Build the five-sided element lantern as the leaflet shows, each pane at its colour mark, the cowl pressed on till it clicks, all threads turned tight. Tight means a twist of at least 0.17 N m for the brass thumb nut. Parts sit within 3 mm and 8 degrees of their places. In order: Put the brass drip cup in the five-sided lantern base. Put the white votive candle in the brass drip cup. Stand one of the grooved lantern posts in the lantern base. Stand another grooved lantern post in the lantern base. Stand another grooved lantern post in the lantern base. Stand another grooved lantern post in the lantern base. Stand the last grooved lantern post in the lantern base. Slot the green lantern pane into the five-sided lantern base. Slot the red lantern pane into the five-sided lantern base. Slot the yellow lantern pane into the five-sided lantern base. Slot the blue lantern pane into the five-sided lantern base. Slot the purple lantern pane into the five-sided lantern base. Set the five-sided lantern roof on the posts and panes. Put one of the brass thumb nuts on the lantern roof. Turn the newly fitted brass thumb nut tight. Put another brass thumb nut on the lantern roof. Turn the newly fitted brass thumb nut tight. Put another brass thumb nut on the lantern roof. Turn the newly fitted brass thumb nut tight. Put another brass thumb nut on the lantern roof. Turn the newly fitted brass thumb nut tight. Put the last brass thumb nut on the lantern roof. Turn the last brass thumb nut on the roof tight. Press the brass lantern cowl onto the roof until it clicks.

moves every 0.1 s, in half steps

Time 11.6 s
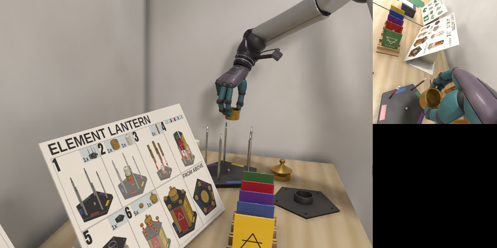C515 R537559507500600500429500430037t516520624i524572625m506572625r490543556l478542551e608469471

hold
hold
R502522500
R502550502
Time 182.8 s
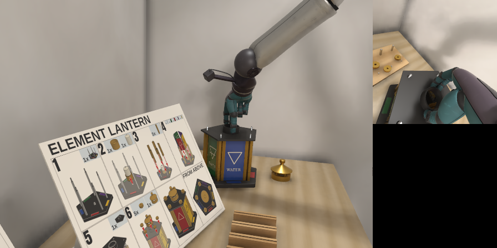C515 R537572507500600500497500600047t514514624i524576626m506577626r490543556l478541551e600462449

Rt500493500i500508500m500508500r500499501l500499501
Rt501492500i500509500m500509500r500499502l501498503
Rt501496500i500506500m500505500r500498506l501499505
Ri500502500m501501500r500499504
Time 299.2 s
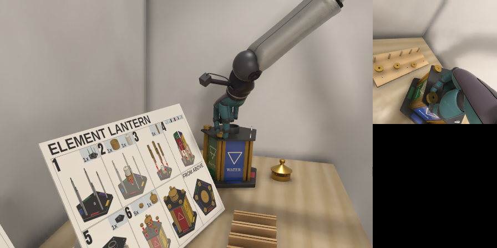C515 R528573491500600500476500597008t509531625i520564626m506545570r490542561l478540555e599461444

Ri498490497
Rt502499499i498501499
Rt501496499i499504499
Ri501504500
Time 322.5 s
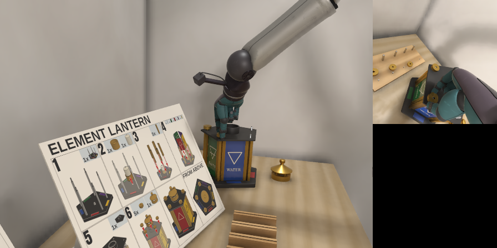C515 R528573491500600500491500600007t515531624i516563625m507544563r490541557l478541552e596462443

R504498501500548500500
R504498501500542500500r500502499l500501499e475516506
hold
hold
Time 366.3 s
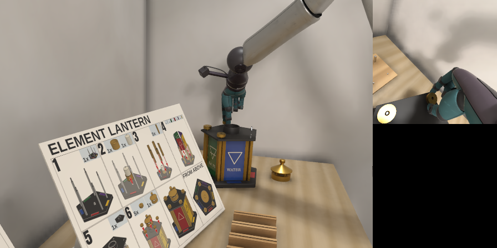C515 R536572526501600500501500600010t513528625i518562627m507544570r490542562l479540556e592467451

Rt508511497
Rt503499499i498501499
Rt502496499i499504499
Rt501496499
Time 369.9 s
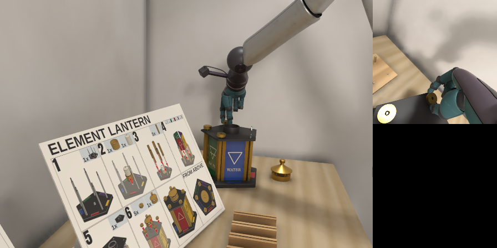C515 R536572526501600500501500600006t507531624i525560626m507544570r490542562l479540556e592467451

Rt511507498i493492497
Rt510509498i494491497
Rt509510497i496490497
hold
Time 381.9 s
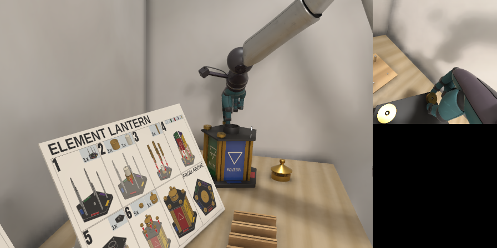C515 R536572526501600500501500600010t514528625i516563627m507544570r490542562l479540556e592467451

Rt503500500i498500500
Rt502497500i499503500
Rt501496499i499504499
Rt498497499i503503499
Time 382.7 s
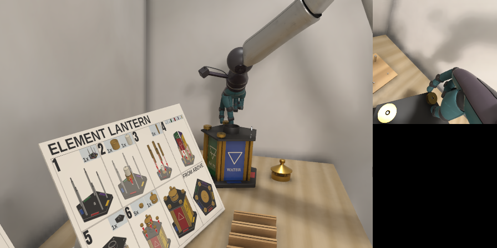C515 R536572526501600500501500600009t501529624i531561626m507544570r490542562l479540556e592467451

Rt501509500i499491499
Rt507510499i494490497
Rt508509499i494490497
Rt508505500i495493498
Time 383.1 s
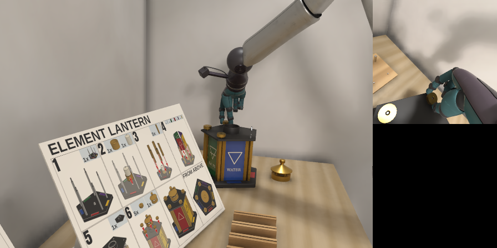C515 R536572526501600500501500600001t502535624i528557626m507544570r490542562l479540556e592467451

Rt509504500i495493498
Rt509505499i494493497
Rt510505498i494493496
Rt511506498i494492497
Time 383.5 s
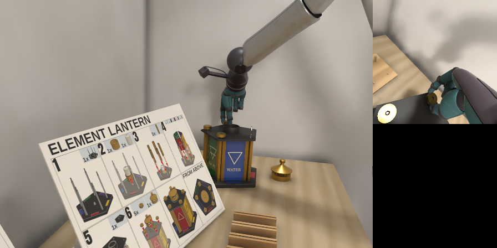C515 R536572526501600500501500600006t507531624i524561626m507544570r490542562l479540556e592467451

Rt511507498i494492497
Rt510509497i494491497
Rt509510497
hold
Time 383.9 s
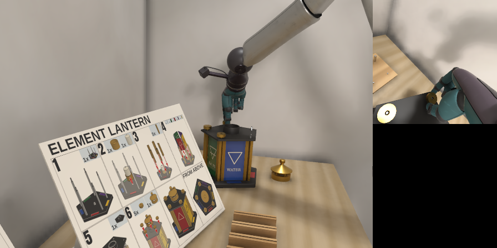C515 R536572526501600500501500600010t515528625i516563626m507544570r490542562l479540556e592467451

Rt503498500i499502500
Rt501495500i499504500
Rt499496500i500504500
Rt493498500i506501500
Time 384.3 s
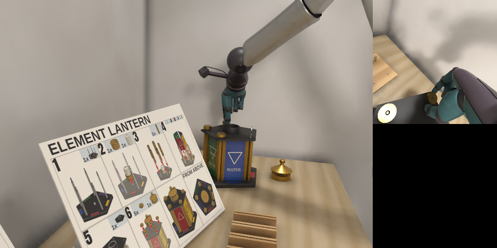C515 R536572526501600500501500600016t516524625i516566626m507544570r490542562l479540556e592467451

Rt487503500i512498500
Rt485507500i514494500
Rt490508499i510493499
Rt498508499i502492499
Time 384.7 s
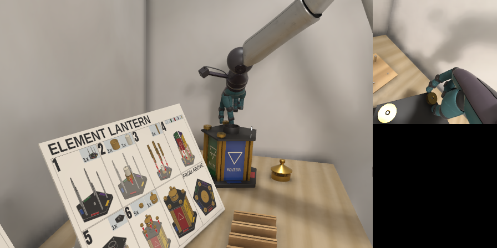C515 R536572526501600500501500600006t500531624i531560626m507544570r490542562l479540556e592467451

Rt505509499i496490498
Rt508510499i493489497
Rt508506500i494492498
Rt508505500i495493498
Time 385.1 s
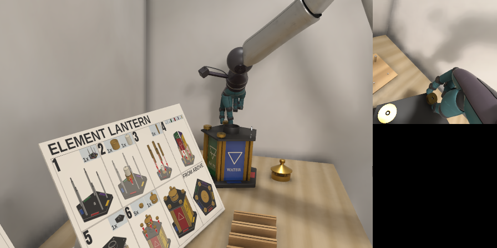C515 R536572526501600500501500600002t503534624i528558626m507544570r490542562l479540556e592467451

Rt509505499i495493497
Rt509505499i494493497
Rt510506498i493493497
Rt511507498i494492497
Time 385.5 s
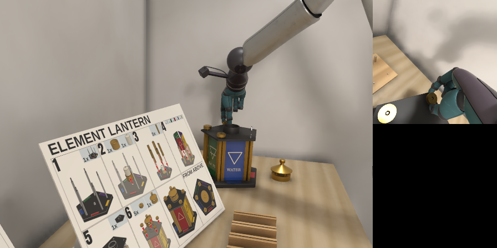C515 R536572526501600500501500600007t507531625i523561627m507544570r490542562l479540556e592467451

Rt511508497i495491496
Ri496490497
Rt507510497
Rt503499500i498500500
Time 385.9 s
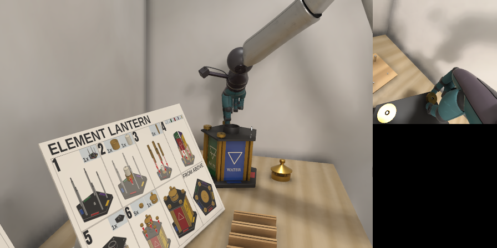C515 R536572526501600500501500600010t516528624i516563627m507544570r490542562l479540556e592467451

Rt502496500i499503500
Rt501496500i499504500
Rt496497499i504502499
Rt489501500i510499500
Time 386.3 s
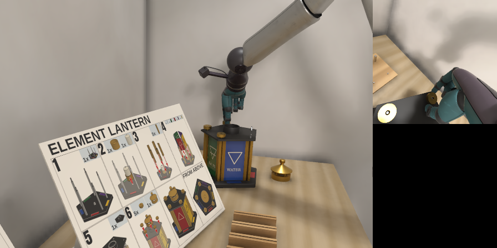C515 R536572526501600500501500600016t514524624i518566626m507544570r490542562l479540556e592467451

R502500500t485505500i514495500
Rt487507500i512493500
Rt495508500i505493499
Rt503509499i498491498
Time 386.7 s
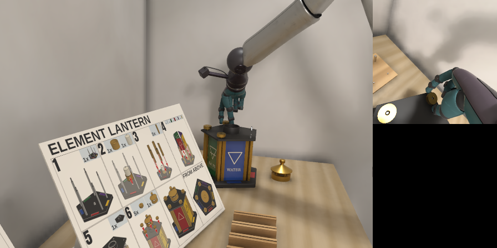C515 R536573526501600500501500600004t501532624i531558626m507544570r490542562l479540556e591467451

Rt508511499i494490497
Rt508507500i494492498
Rt508505500
Rt509505499i495493497
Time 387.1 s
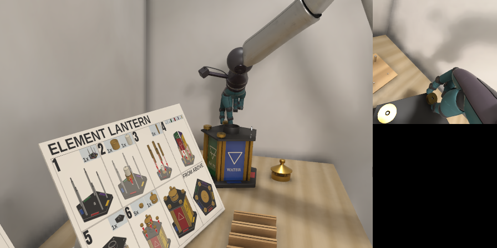C515 R536572526501600500501500600002t503534625i528558626m507544570r490542562l479540556e591467451

Rt509506498i494493497
Rt510506498i494493497
Rt510507498i493493497
Rt511508498i494492497
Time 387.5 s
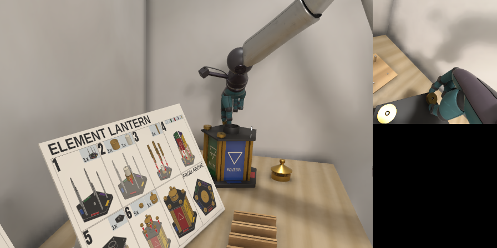C515 R536572526501600500501500600008t510529625i521562626m507544570r490542562l479540556e591467451

Rt510509497i495491497
Rt508510497i497490497
Rt504500500i498500500
Rt502498500i498503500
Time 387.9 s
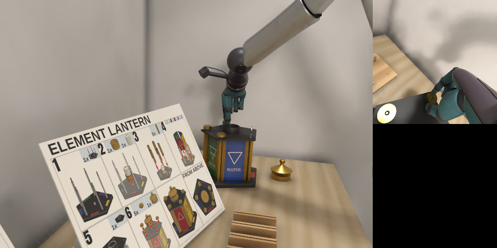C515 R536573526501600500501500600011t516528625i516563626m507544570r490542562l479540556e591467451

Rt502496500i499504500
Rt498497499i501503499
Rt492499500i508501500
Rt486504500i513497500
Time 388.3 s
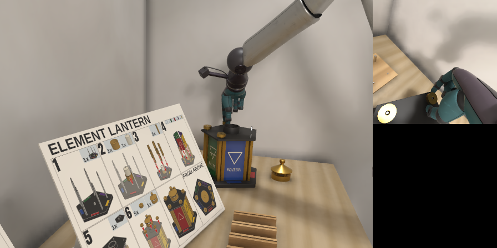C515 R536573526501600500501500600016t511524624i520566626m507544570r490542562l479540556e591467451

Rt485507500i513493500
Rt491508499i508492499
Rt500509500i501492499
Rt506510499i495490498
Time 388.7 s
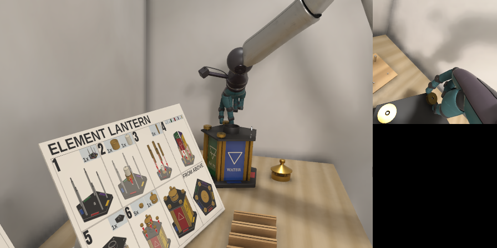C515 R536573526501600500501500600002t501534624i530557626m507544570r490542562l479540556e591467451

Rt508510499i493490498
Rt509505500i495493498
Ri495493497
Rt510505499i495493497
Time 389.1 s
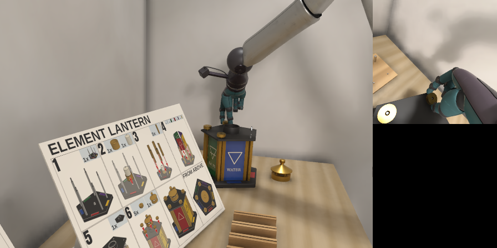C515 R536572526501600500501500600003t504533625i527558626m507544570r490542562l479540556e591467451

Rt510506498i494493497
Rt511506498i494493497
Rt511507497i494492496
Rt510509497i494491497
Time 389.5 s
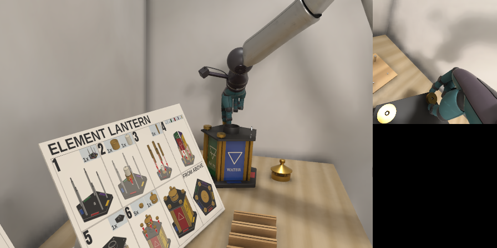C515 R536573526501600500501500600009t511529625i520562626m507544570r490542562l479540556e591467451

Rt509510497
hold
Rt503499500i498501500
Rt502496500i498504500
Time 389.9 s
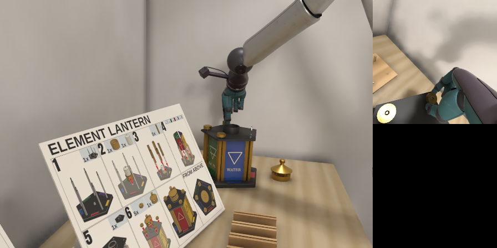C515 R536573526501600500501500600012t516527625i515564627m507544570r490542562l479540556e591467451

Rt500496500i499504500
Rt495498500i505502500
Rt488502500i511499500
Rt485506500i514495500
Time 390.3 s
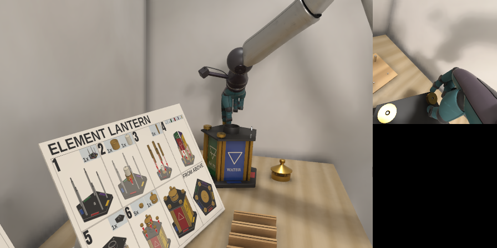C515 R536573526501600500501500600014t508525625i523565627m507544570r490542562l479540556e591467451

Rt489508499i511493499
Rt497508499i504492499
Rt504509499i497491498
Rt508510499i494490497
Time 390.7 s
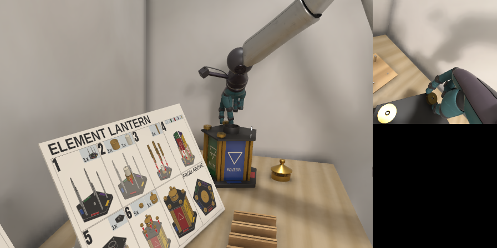C515 R536573526501600500501500600001t502534624i529557626m507544570r490542562l479540556e591467451

Rt508506500i494492498
Rt508505500i495493498
Rt509505499
Rt510506499i495493497
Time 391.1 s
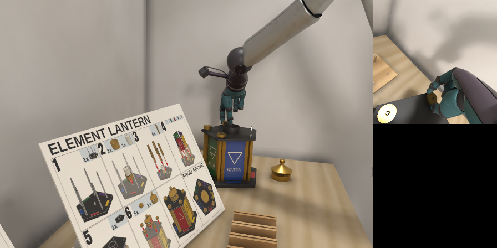C515 R536572526501600500501500600004t505532624i527559626m507544570r490542562l479540556e591467451

Rt510506498i494493497
Rt511507498i493493497
Rt510508497i493492496
Rt510509497i495491497
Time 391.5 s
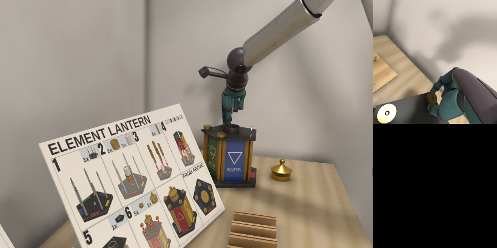C515 R536572526501600500501500600009t511529625i519562626m507544570r490542562l479540556e591467451

hold
Rt503500500i498500500
Rt502497500i498503500
Rt502496500i499504500
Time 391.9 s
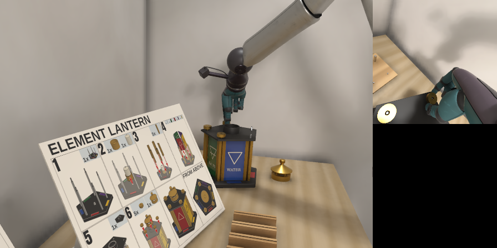C515 R536573526501600500501500600013t516526625i515565626m507544570r490542562l479540556e591467451

Rt498497500i503503500
Rt491500500i509500500
Rt485504500i513496500
Rt486507500i513493500
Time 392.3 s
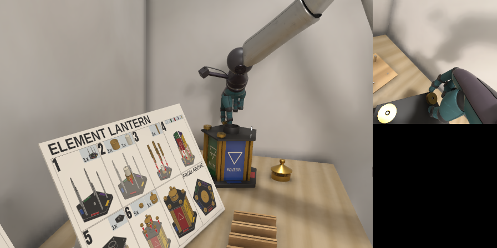C515 R536573526501600500501500600013t505526625i527564627m507544570r490542562l479540556e591467451

Rt493508499i507493499
Rt501509499i499491498
Rt507510499i494490497
Rt508509499i494490497
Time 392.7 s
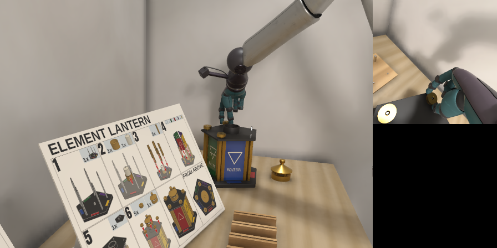C515 R536573526501600500501500600001t502534624i529557625m507544570r490542562l479540556e591467451

Rt508506500i495493498
Rt509505500i495493498
Rt510505499i494493497
Rt510506498i494493497
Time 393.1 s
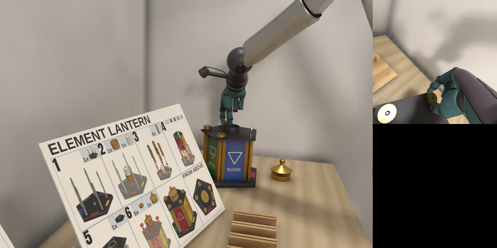C515 R536572526501600500501500600005t505532625i526559626m507544570r490542562l479540556e592467451

Rt510507498i493493497
Rt511508498i494492497
Rt510509497i494491497
Rt509510497
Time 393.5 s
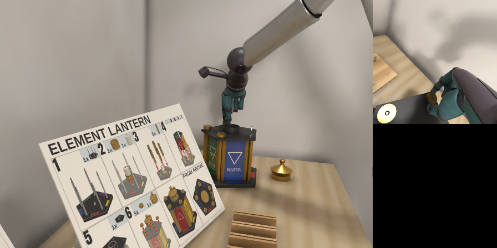C515 R536572526501600500501500600010t513528625i517562626m507544570r490542562l479540556e591467451

hold
Rt503498500i499502500
Rt501496500i499505500
Rt499496500i500504500
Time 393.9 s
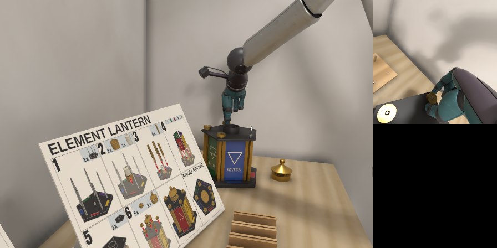C515 R536573526501600500501500600013t517526625i515565626m507544570r490542562l479540556e591467451

Rt493498500i506502500
Rt487502500i512497500
Rt485507500i514494500
Rt490508499i509492499
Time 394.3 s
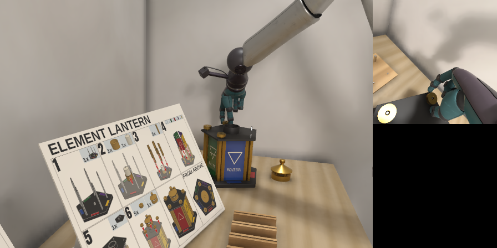C515 R536573526501600500501500600010t502528625i529562626m507544570r490542562l479540556e591467451

Rt498509499i502492499
Rt505510499i496491498
Rt508510499i494490498
Rt509506500i495492498
